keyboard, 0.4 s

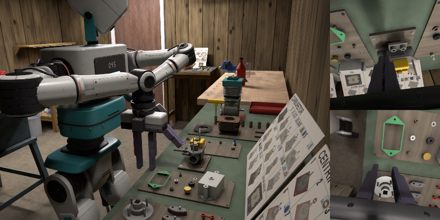R -69 384 732, 0 100 0, 93 0 -36, 31. L 41 397 917, 66 71 -26, 37 0 93, 1. Base. Camera 480, -1 28 96, 100 3 0

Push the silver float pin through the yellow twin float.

L> d9 s4 x1
